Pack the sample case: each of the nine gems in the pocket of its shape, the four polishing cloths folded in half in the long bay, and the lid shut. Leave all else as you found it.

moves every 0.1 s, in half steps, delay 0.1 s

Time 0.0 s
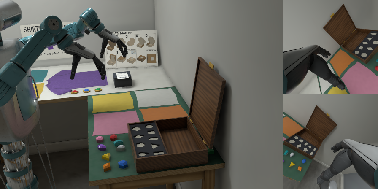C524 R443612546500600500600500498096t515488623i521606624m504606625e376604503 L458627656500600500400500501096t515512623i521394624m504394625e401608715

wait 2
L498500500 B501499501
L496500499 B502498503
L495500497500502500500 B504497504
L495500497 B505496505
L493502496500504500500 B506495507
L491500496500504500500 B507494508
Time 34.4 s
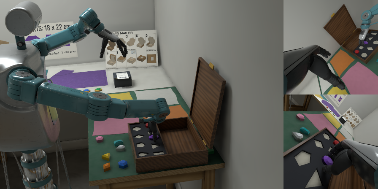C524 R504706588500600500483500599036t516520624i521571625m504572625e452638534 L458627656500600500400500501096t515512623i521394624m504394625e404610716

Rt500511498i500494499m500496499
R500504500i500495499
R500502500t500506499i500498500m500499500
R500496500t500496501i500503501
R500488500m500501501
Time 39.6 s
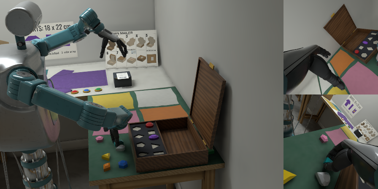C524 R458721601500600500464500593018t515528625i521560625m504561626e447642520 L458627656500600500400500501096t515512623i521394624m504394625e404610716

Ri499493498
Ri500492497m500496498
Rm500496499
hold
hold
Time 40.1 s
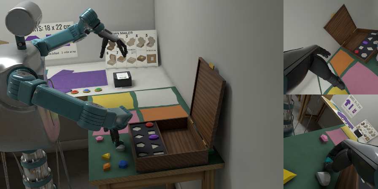C524 R458721601500600500464500593016t515530624i521560625m504562625e447642520 L458627656500600500400500501096t515512623i521394624m504394625e404610716

R500496500
R500492500
R500484500
R500476500
R502468498
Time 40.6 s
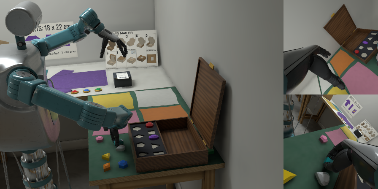C524 R458719601500600500464500593016t515530624i521560625m504561625e447641520 L458627656500600500400500501096t515512623i521394624m504394625e404610716

R505464497500502500500
R508460494500504500500e503472488
R513456489500504500500e502468484
R515452487500504500500
R518452484500504500500
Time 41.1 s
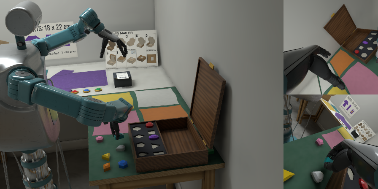C524 R460709600500600500466500594016t515530624i521560625m504561625e448633516 L458627656500600500400500501096t515512623i521394624m504394625e404610716

R523454481500506500500
R528462476500506500500
R536472467500506500500
R544484459500508500500
R552494450500508500500
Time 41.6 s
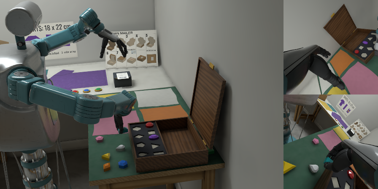C524 R467699593500600500471500596016t515530624i521560625m504561625e446630510 L458627656500600500400500501096t515512623i521394624m504394625e404610716

R557498447500508502500e493498486
R559500448500508502500e494498490
R561500448500508500500e495500493
R560502446498508498500
R560500446498508498500
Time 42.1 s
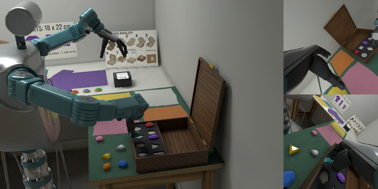C524 R482698579499600500479499598016t515530624i521560625m504561625e444630507 L458627656500600500400500501096t515512623i521394624m504394625e404610716

R560500446500508500500
R557500447500508500500
R552502452500506500500
R549504456498506500500
R541508464498506500500
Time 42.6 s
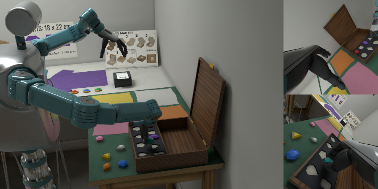C524 R496698567500600501485499599016t515530624i521560625m504561625e444632508 L458627656500600500400500501096t515512623i521394624m504394625e404610716

R531512474
R521514480
R516516485500502500500
R513516487
R512514491
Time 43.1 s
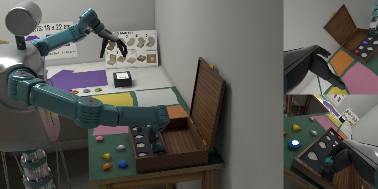C524 R503701560500600500488500599016t515530624i521560625m504561625e446634513 L458627656500600500400500501096t515512623i521394624m504394625e404610716

R510510494
hold
R502502498
hold
hold
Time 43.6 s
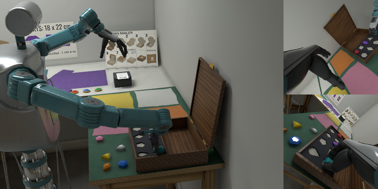C524 R505704558500600500488500599016t515530624i521560625m504561625e447636516 L458627656500600500400500501096t515512623i521394624m504394625e404610716

hold
hold
R500502500500504498500
R500504500500506498500
R498504500500504500500
R498504500
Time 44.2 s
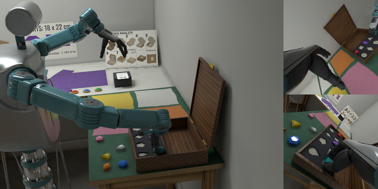C524 R505704558500600500491500600016t515530624i521560625m504561625e447636515 L458627656500600500400500501096t515512623i521394624m504394625e404610716

R500504500e503494503
R500504500
hold
R500502500
hold
hold
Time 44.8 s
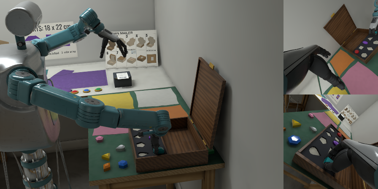C524 R505705558500600500491500600016t515530624i521560625m504561625e447635515 L458627656500600500400500501096t515512623i521394624m504394625e404610716

hold
Rt501505499i499496499m500498499
Rt501500500i500499500m500499500
Rt500499500i500501500m500501500
Rt500499500i500502500m500502500
Rt500499500m500503500
Rm500502500
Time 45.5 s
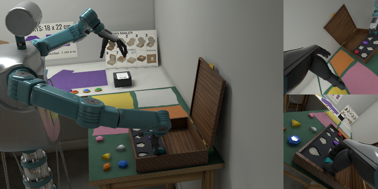C524 R505705558500600500491500600019t516528624i521562626m504562625e447635515 L458627656500600500400500501096t515512623i521394624m504394625e404610716

hold
Ri500503500m500501500
Rt500501500m500501500
hold
hold
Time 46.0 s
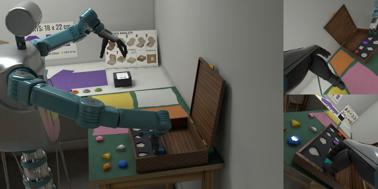C524 R505705558500600500491500600022t516527624i521564626m504565626e447635515 L458627656500600500400500501096t515512623i521394624m504394625e404610716

R500498500
R500494500t499500500
R500490500
R500484500
R496482501500498500500
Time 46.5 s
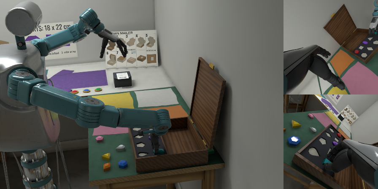C524 R505703558500600500491500600022t515528624i521565626m504565626e447634514 L458627656500600500400500501096t515512623i521394624m504394625e404610716

R490480506500496500500t500498500i500502500m500503500
R482482514500492500500t500492500i500508500m500508500
R475484521500488500500m500508500
R465488529500482500500
R457490535500478500500
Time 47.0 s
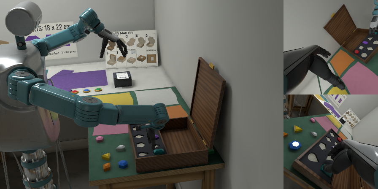C524 R501699561500600500484500599036t515521624i521572626m504572626e446632512 L458627656500600500400500501096t515512623i521394624m504394625e404610716

R449496544500474500500
R442500548500472500500
R436504553500468502500e504496509
R434504555502466502500e507496514
R432506556502466500500
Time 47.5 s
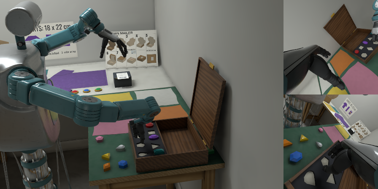C524 R486699574500600500459501591038t515520624i521573626m504574626e446631511 L458627656500600500400500501096t515512623i521394624m504394625e404610716

R432508556500466500500
R437510551500470502500
R444514547500472502500
R457524535500478500500
R470532524500484500500
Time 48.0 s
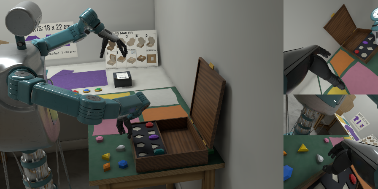C524 R470701587500600500435500576038t515520624i521573626m504574626e448633516 L458627656500600500400500501096t515512623i521394624m504394625e404610716

R480540514500490500500e504516519
R488542509502492500500e504516519
R492540508502494500500
R492536506500496500500
R495524505
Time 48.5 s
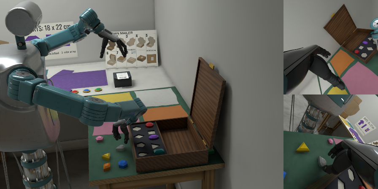C524 R466713591500600500429500571038t515520624i521573626m504574626e449639522 L458627656500600500400500501096t515512623i521394624m504394625e404610716

R497512503500498500500
R498506502
R498504500
R500502500
hold
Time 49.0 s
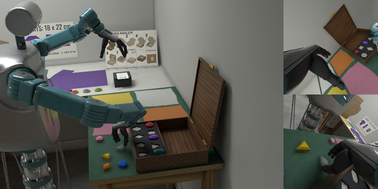C524 R465715591500600500428500570038t515520624i521573626m504574626e449640523 L458627656500600500400500501096t515512623i521394624m504394625e404610716

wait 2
R500502500
R500506500
R500512500
R500516498
R500518500
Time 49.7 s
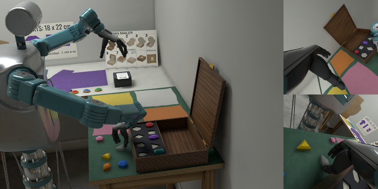C524 R465717591500600500429500570038t515520624i521573626m504574626e449641523 L458627656500600500400500501096t515512623i521394624m504394625e404610716

R498518500
R500518500
R500514500
R500510500
R500506500
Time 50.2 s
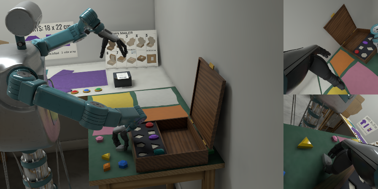C524 R465720591500600500428500570038t515520624i521573626m504574626e448643525 L458627656500600500400500501096t515512623i521394624m504394625e404610716

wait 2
Rt500503500i500496500m500497500
Rt500505500i500494500m500494500
Rt500505500i500494500
Rt500505500i500494500m500494500
Rt500504500i500494500m500494500
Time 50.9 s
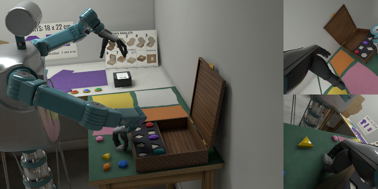C524 R465721591500600500428500570029t515524624i521568626m504569626e448644525 L458627656500600500400500501096t515512623i521394624m504394625e404610716

Rt500499500i500498500m500494500
Rt500501500i500497499m500499499
Rt501505499i500495499m500499499
Rt501511498i500493498
Rt501513497i499492498m501497499
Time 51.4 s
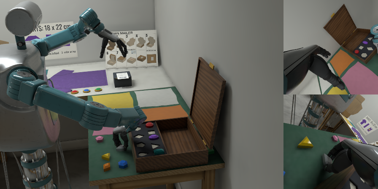C524 R465721591500600500428500570026t515524625i521565626m504565625e448644525 L458627656500600500400500501096t515512623i521394624m504394625e404610716

hold
Ri499492498
hold
hold
R500498500
R500492500
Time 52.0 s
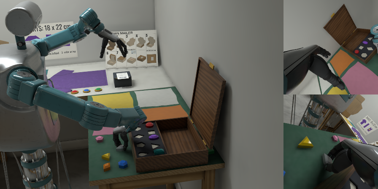C524 R465721591500600500429500570024t515526624i521565626m504565625e448644525 L458627656500600500400500501096t515512623i521394624m504394625e404610716

R500484500
R500476500
R500470498500502500500
R503464497500506500500
R503458495500514500500e500472475
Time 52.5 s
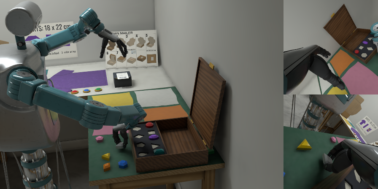C524 R465716591500600500429500570024t515526624i521565626m504565625e448641523 L458627656500600500400500501096t515512623i521394624m504394625e404610716

R506454491500522500500e499468469
R509452490500528500500
R509452488500530502500
R509456488500532500500
R509462488500532500500
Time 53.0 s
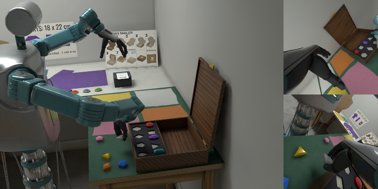C524 R467705589500600500444500583024t515526624i521565626m504565625e447634514 L458627656500600500400500501096t515512623i521394624m504394625e404610716

R509472488500534500500
R509482488502534500500
R509492488502534500500
R509498488500536500500e487484475
R509500488500536500500
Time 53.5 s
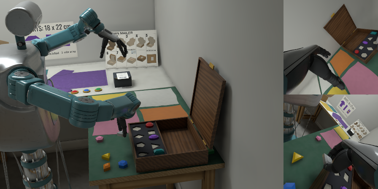C524 R470698585500600500475500597024t515526624i521565626m504565625e442629504 L458627656500600500400500501096t515512623i521394624m504394625e404610716

R509500490500536500500
R509500490500536500500
R509500488500536500500
R509502488500536500500
R509500488500538500500
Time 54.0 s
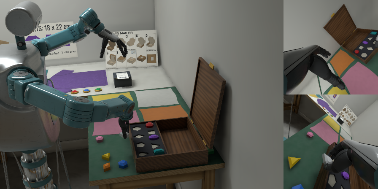C524 R472698582500600500505500600024t515526624i521565626m504565625e440627500 L458627656500600500400500501096t515512623i521394624m504394625e404610716

R509500490500536500500
R509500488500536500500e492484488
R509500490500536500500e494486490
R507500489500538500500e492496490
R507500487500538502500e490506490
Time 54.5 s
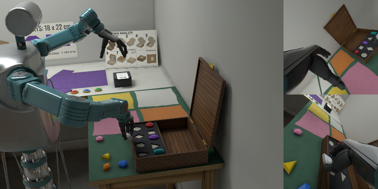C524 R474698579500600500537500593024t515526624i521565626m504565625e437624496 L458627656500600500400500501096t515512623i521394624m504394625e404610716

R509500488500536502500
R509500490500536500500
R509500490500538500500
R509500488500538500500
R509500488500536500500
